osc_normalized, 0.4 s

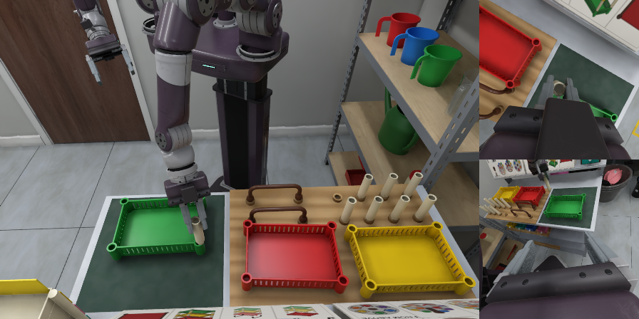R 281 -205 325, 41 70 -59, 82 -56 -10, 94. L 532 281 181, 31 38 -87, 78 -63 0, 23. Base. Camera 813 590 803, -59 -38 -71, -52 86 -3

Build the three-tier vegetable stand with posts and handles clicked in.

[0.000, -0.002, 0.000, 0.000, 0.000, 0.000, -1.00, 0.360, -0.510, -0.027, 0.006, -0.016, -0.359, 1.00, 0.000, 0.000, 0.000]
